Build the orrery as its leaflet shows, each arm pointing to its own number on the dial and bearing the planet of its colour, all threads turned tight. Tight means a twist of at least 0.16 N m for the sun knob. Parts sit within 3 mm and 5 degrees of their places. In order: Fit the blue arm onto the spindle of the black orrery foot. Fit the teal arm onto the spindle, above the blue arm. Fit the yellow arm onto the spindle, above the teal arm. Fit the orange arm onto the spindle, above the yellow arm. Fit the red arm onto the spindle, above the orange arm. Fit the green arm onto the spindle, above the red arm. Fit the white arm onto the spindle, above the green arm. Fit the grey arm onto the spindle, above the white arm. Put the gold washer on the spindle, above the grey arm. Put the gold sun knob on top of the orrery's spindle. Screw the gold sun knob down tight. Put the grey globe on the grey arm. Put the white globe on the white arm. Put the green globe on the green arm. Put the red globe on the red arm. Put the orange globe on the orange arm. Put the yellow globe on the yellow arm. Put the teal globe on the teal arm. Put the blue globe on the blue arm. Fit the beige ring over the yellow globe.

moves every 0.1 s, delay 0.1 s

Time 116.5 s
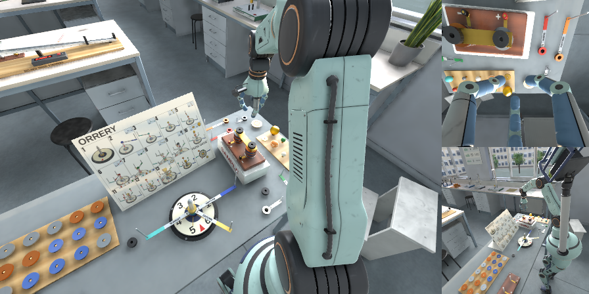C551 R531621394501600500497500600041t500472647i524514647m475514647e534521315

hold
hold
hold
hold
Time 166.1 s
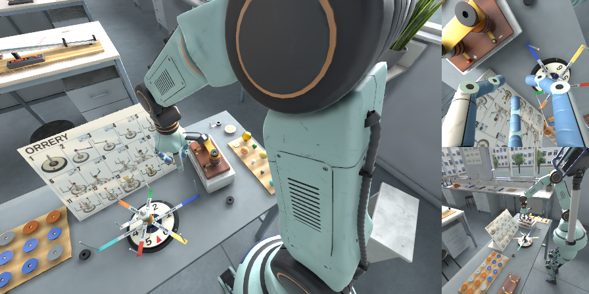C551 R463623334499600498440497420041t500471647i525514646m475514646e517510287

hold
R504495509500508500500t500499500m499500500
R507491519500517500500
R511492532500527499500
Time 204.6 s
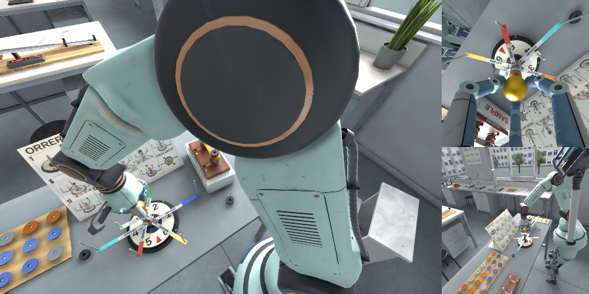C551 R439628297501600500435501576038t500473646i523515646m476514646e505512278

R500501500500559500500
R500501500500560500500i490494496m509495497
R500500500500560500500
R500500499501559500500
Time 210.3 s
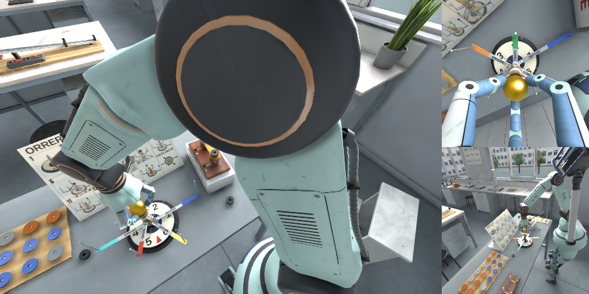C551 R439628297500600500584499446039t500473646i524514646m476514646e505512278

R500500500501557501500
R500500500501559501500i489495496
R500500500500559500500
R500500500500559500500
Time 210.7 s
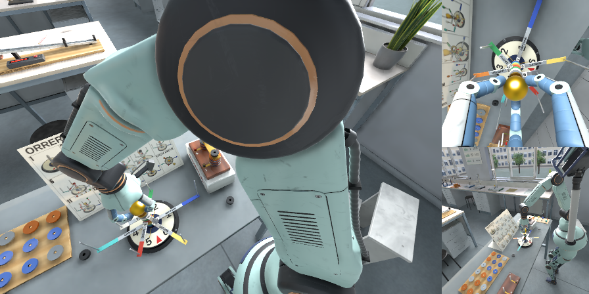C551 R439628297500600500526500403038t500473646i524513646m477514646e506512278

R500500500500558500500
R499500500500559501500
R499500500500559501500
R500500500500560500500
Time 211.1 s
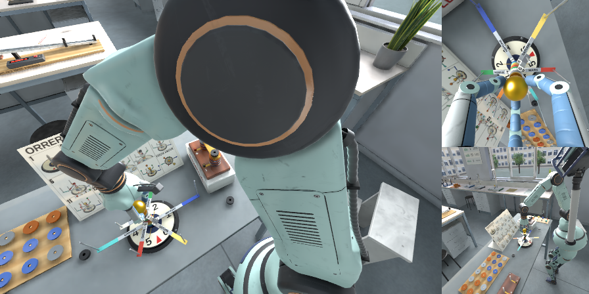C551 R439628297500600500441500419038t500473646i524513646m477514646e505512278

R499500500500559500500
R499500500501558501500
R500500500501559501500
R500500500500559501500
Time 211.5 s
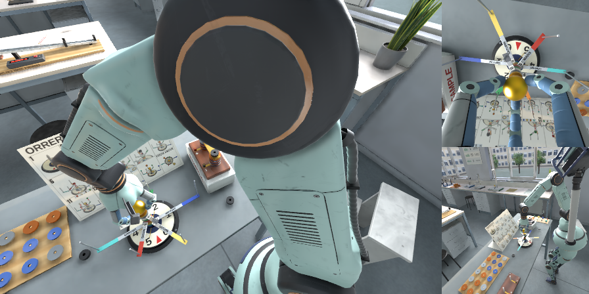C551 R439628297500600500400500507038t500473646i524513646m477514646e505512278

R499500500500560500500
R499500500500560500500t500508497i489496496
R500500500500559501500
R500500501501558501500
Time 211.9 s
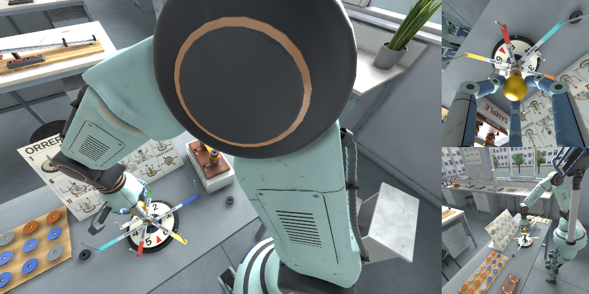C551 R439628297501600500435501576038t500473646i523513646m476514646e505512278

R500500501501560500500
R500500500500560500500
R500500500500559501500
R500500500501559500500
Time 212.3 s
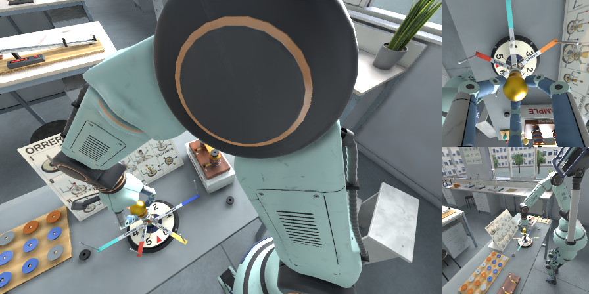C551 R439628297500600499518500598038t500473646i523514646m476514646e505512279

R500500500501559500500
R500500500501560500500
R500500500500559501500
R500500500500555501500
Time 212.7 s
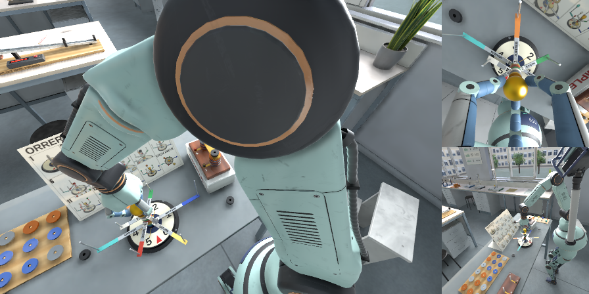C551 R439628297500600500588500547038t500473646i523514646m476514646e505512278

R500500500500534500500
hold
hold
R500500500500500500500
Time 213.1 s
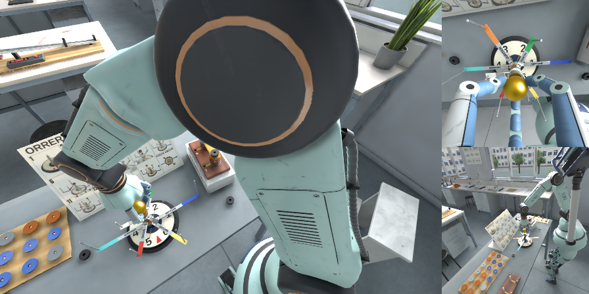C551 R439629297500600499600500496038t500473646i523514646m476514646e505512278

Rt500506498i492497497m507495497
Rt500502499i497499499m502498499
Rt500499500i501500500m499501500
Rt500497500i503501500m497502500
Rt500496500i503502500
Rm498501500
hold
Rt500499500m499500500
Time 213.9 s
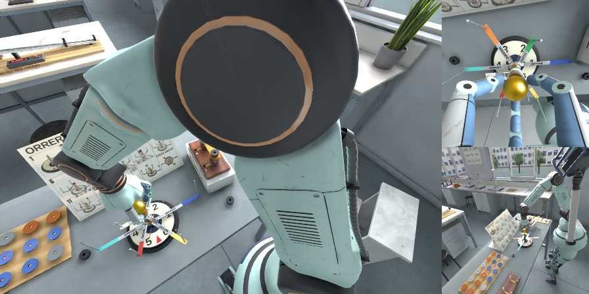C551 R439629297500600499600500496046t500469646i527516646m473516646e505512278

R500500500500496500500t500499500i501500500m499500500
R500500500500475500500
R500500500500453500500
R500500500500443500500
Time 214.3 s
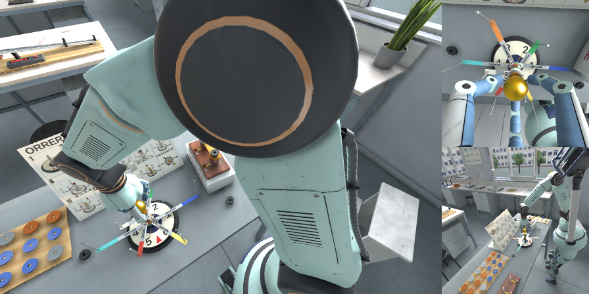C551 R439629297500600500598500522048t500468646i528516646m472516646e505512278

R500500500500441499500
R500500500500441499500
R500500500500442500500
R500500500499442500500
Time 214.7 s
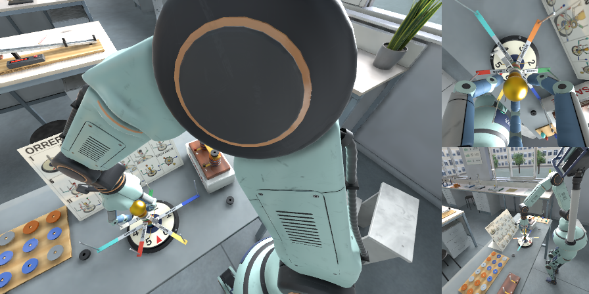C551 R439629297500600500534500594048t500468646i528516646m472516646e505512278

R500500500499441499500
R500500501500441500500
R500500500500442500500
R500500500500440499500
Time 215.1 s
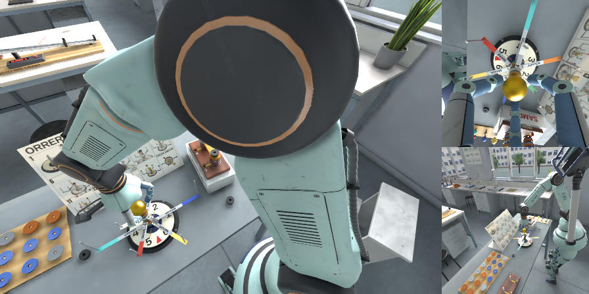C551 R439629297500600500458500591048t500468646i528516646m472516646e505512278

R500500500500442499500
R500500500499442500500
R500500500499441500500
R500500500500442499500
